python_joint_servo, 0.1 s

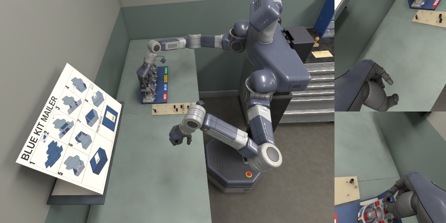R joints 29 77 -66 62 79 -68 -20, 646 -117 159, 1 1 -100, 68 73 2, 0, tips 13 36 125, 17 59 126, 7 44 74, -10 41 66, -22 40 59. L joints 78 87 -63 96 92 -96 -7, 419 372 241, -24 11 -96, -88 40 26, 12, tips 15 -27 124, 15 -65 125, 7 -43 74, -10 -40 66, -22 -39 60. Torso joints 591. Base. Camera 410 880 1074, 8 -64 -77, -100 -2 -9
right.servo_j([0.498, 1.341, -1.153, 1.086, 1.377, -1.186, -0.349])
right.gripper.move(0.000)
right.move_thumb(0.013, 0.036, 0.125)
right.move_index(0.017, 0.059, 0.126)
right.move_middle(0.007, 0.044, 0.074)
right.move_ring(-0.010, 0.041, 0.066)
right.move_little(-0.022, 0.040, 0.059)
left.servo_j([1.366, 1.512, -1.097, 1.682, 1.611, -1.669, -0.115])
left.gripper.move(0.012)
left.move_thumb(0.015, -0.027, 0.124)
left.move_index(0.015, -0.065, 0.125)
left.move_middle(0.007, -0.043, 0.074)
left.move_ring(-0.010, -0.040, 0.066)
left.move_little(-0.022, -0.039, 0.060)
torso.move(0.591)
base.move(0.000, 0.000, 0.000)

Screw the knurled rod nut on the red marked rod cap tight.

right.servo_j([0.499, 1.341, -1.153, 1.087, 1.377, -1.186, -0.348])
right.move_thumb(0.017, 0.038, 0.124)
right.move_index(0.016, 0.057, 0.125)
right.move_middle(0.007, 0.043, 0.074)
right.move_ring(-0.010, 0.041, 0.065)
right.move_little(-0.021, 0.040, 0.059)
left.move_index(0.015, -0.066, 0.125)
left.move_middle(0.006, -0.043, 0.074)
left.move_little(-0.021, -0.039, 0.060)
